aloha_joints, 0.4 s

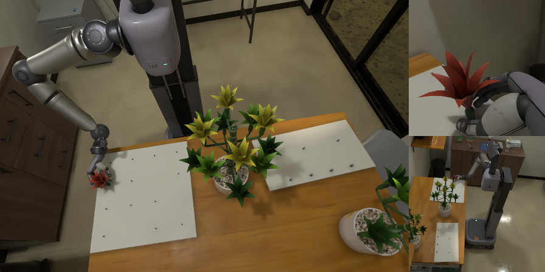R joints 49 83 73 116 -41 53 20, 429 -304 36, 73 43 -53, 51 -86 0, 25, tips 13 20 104, 20 58 105, 5 58 105, -9 34 55. Torso joints 838. Base. Camera 712 122 807, -48 -1 -88, 14 99 -9
[0.860, 1.448, 1.267, 2.025, -0.711, 0.933, 0.343, 0.32, 0.013, 0.020, 0.104, 0.020, 0.058, 0.105, 0.005, 0.058, 0.105, -0.009, 0.034, 0.055, 0.838, 0.000, 0.000, 0.000]

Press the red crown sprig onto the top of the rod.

[0.860, 1.448, 1.267, 2.025, -0.711, 0.933, 0.343, 0.16, 0.013, 0.025, 0.104, 0.020, 0.049, 0.105, 0.005, 0.052, 0.105, -0.009, 0.034, 0.055, 0.838, 0.000, 0.000, 0.000]
